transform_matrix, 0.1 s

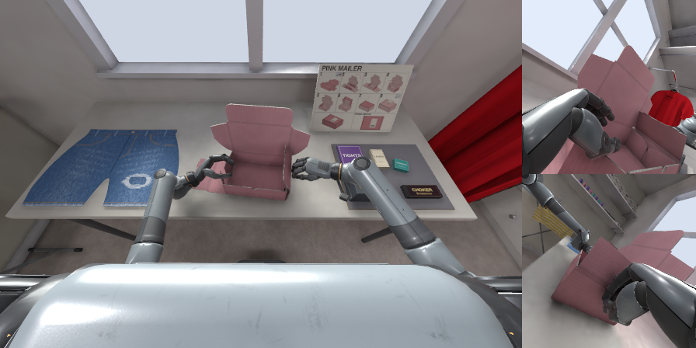R 478 -143 70, 20 50 -84, 31 78 54, 0, tips 18 45 119, 24 55 123, 6 58 122, -14 60 121. L 498 125 92, -7 -98 -16, -92 13 -38, 32, tips 17 -23 124, 26 -71 125, 6 -71 125, -15 -71 121. Base. Camera 116 0 668, 53 0 -85, 0 -100 0
right matrix: -0.930 0.309 0.199 0.478 0.367 0.785 0.499 -0.143 -0.002 0.538 -0.843 0.070; gripper: 0.000; thumb: 0.018 0.045 0.119; index: 0.024 0.055 0.123; middle: 0.006 0.058 0.122; ring: -0.014 0.060 0.121
left matrix: -0.397 -0.915 -0.069 0.498 -0.121 0.127 -0.985 0.125 0.910 -0.383 -0.161 0.092; gripper: 0.032; thumb: 0.017 -0.023 0.124; index: 0.026 -0.071 0.125; middle: 0.006 -0.071 0.125; ring: -0.015 -0.071 0.121
base: 0.000 0.000 0.000

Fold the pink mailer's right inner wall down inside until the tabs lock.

right matrix: -0.939 0.269 0.213 0.482 0.343 0.734 0.586 -0.140 0.002 0.623 -0.782 0.089; thumb: 0.018 0.042 0.120; middle: 0.006 0.058 0.123
left matrix: -0.390 -0.918 -0.070 0.497 -0.111 0.122 -0.986 0.125 0.914 -0.377 -0.149 0.083; gripper: 0.038; thumb: 0.011 -0.017 0.124; ring: -0.015 -0.071 0.122
